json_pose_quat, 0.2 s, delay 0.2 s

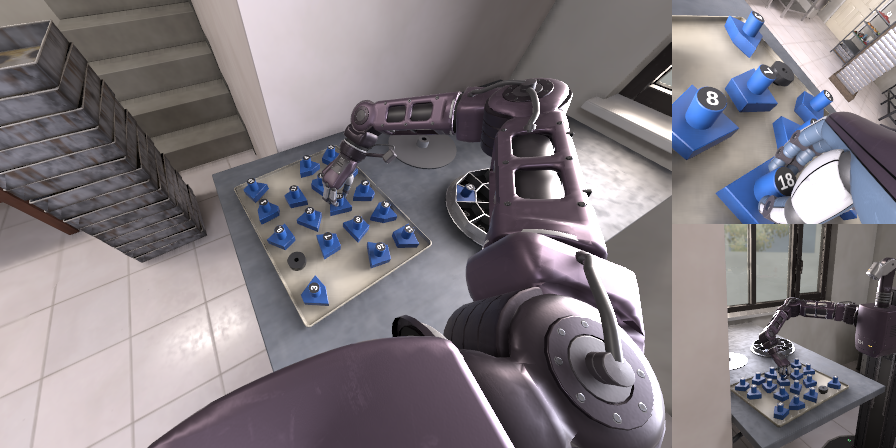R 466 -162 49, 0 0 -100, -36 93 0, 19, tips 13 23 104, 20 54 105, 5 55 105, -8 34 53, -17 33 48. Base. Head -20 57. Camera 116 -26 510, 51 -18 -84, -34 -94 0
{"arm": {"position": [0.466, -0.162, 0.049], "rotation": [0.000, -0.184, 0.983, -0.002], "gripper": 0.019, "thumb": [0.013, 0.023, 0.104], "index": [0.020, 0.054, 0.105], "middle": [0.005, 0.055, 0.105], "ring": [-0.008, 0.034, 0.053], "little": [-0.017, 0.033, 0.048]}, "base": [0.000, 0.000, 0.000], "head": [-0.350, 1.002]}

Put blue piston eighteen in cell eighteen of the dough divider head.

{"arm": {"position": [0.464, -0.179, 0.103], "rotation": [0.000, -0.163, 0.987, -0.002], "gripper": 0.004, "thumb": [0.014, 0.028, 0.104], "index": [0.020, 0.051, 0.105], "middle": [0.005, 0.053, 0.105], "ring": [-0.008, 0.034, 0.051], "little": [-0.018, 0.033, 0.047]}}
